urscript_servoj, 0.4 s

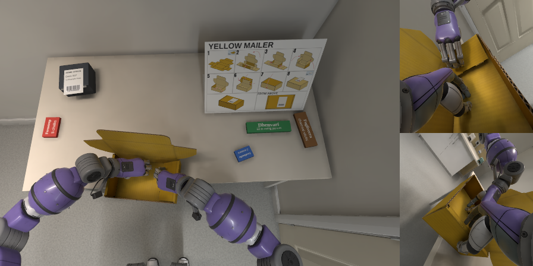R joints 71 49 -52 117 64 -58 -38, 491 -99 853, 40 -4 -92, 9 100 -1, 44, tips 16 19 124, 21 78 125, 4 78 125, -13 80 121. L joints 85 35 -67 94 -102 60 147, 512 30 816, 6 1 -100, -16 99 0, 11, tips 15 -35 122, 21 -59 123, 4 -63 124, -12 -66 122. Torso joints 389. Base. Camera 369 -188 1721, 32 -1 -95, 0 -100 1
servoj([1.2405, 0.8580, -0.9109, 2.0403, 1.1155, -1.0158, -0.6687]) # right
rq_move(137) # right
set_thumb([0.016, 0.019, 0.124]) # right
set_index([0.021, 0.078, 0.125]) # right
set_middle([0.004, 0.078, 0.125]) # right
set_ring([-0.013, 0.080, 0.121]) # right
servoj([1.4836, 0.6036, -1.1682, 1.6408, -1.7732, 1.0410, 2.5693]) # left
rq_move(227) # left
set_thumb([0.015, -0.035, 0.122]) # left
set_index([0.021, -0.059, 0.123]) # left
set_middle([0.004, -0.063, 0.124]) # left
set_ring([-0.012, -0.066, 0.122]) # left
set_torso([0.389])
set_base([0.000, 0.000, 0.0000])

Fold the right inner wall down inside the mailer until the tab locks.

servoj([1.1635, 0.8803, -0.9131, 2.0574, 0.9443, -0.8757, -0.7002]) # right
rq_move(254) # right
set_thumb([0.017, 0.049, 0.116]) # right
set_index([0.021, 0.059, 0.122]) # right
set_middle([0.004, 0.065, 0.123]) # right
set_ring([-0.013, 0.070, 0.121]) # right
servoj([1.4689, 0.6005, -1.1778, 1.6208, -1.7779, 1.0322, 2.5517]) # left
rq_move(203) # left
set_thumb([0.015, -0.030, 0.124]) # left
set_index([0.021, -0.065, 0.125]) # left
set_middle([0.004, -0.064, 0.124]) # left
set_ring([-0.012, -0.065, 0.122]) # left
set_base([0.000, 0.000, 0.0005])
